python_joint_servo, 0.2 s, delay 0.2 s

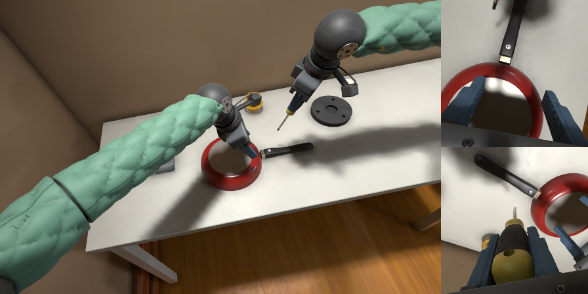R joints 85 40 -82 115 -103 86 48, 733 -65 231, 23 12 -97, -45 89 0, 31. L joints 93 41 -104 104 106 -60 -48, 748 68 120, -10 -39 -91, -97 25 -1, 70. Torso joints 728. Base. Camera 371 284 716, 56 -19 -81, -44 -89 -10
right.servo_j([1.488, 0.696, -1.429, 2.013, -1.795, 1.500, 0.839])
right.gripper.move(0.031)
left.servo_j([1.620, 0.710, -1.823, 1.817, 1.852, -1.040, -0.833])
left.gripper.move(0.070)
torso.move(0.728)
base.move(0.000, 0.000, 0.000)

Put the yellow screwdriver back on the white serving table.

right.servo_j([1.396, 0.894, -1.369, 2.105, -1.746, 1.198, 0.244])
right.gripper.move(0.000)
left.servo_j([1.710, 0.559, -1.856, 1.844, 1.785, -1.248, -1.106])
left.gripper.move(0.067)
base.move(0.000, 0.000, 0.001)
